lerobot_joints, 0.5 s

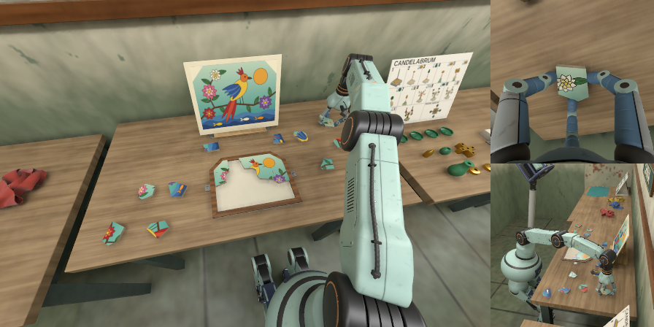R joints 27 59 27 5 84 -71, 605 -307 14, 0 0 -100, 72 69 0, 52, tips 0 -35 146, 29 17 146, -29 17 146. Torso joints 172. Base. Head -10 55. Camera 50 197 561, 57 -10 -82, -17 -98 0
{"j1.pos": 26.5, "j2.pos": 59.5, "j3.pos": 26.6, "j4.pos": 4.7, "j5.pos": 83.9, "j6.pos": -70.6, "grip.pos": 36, "thumb_x.pos": 0.0, "thumb_y.pos": -34.5, "thumb_z.pos": 146.5, "index_x.pos": 28.8, "index_y.pos": 17.0, "index_z.pos": 146.0, "middle_x.pos": -29.2, "middle_y.pos": 16.7, "middle_z.pos": 146.2, "t1.pos": 171.6, "forward.pos": 0.0, "left.pos": 0.0, "turn_left.pos": 0.0, "pan.pos": -10.1, "tilt.pos": 54.9}

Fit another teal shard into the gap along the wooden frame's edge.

{"j1.pos": 26.6, "j2.pos": 59.2, "j3.pos": 26.7, "j4.pos": 4.7, "j5.pos": 84.1, "j6.pos": -70.6, "grip.pos": 22, "thumb_x.pos": 0.0, "thumb_y.pos": -10.3, "thumb_z.pos": 137.2, "index_x.pos": -0.3, "index_y.pos": -0.8, "index_z.pos": 131.5, "middle_x.pos": 0.1, "middle_y.pos": 0.0, "middle_z.pos": 132.0, "t1.pos": 171.6, "forward.pos": 0.0, "left.pos": 0.0, "turn_left.pos": 0.0, "pan.pos": -10.0, "tilt.pos": 55.0}
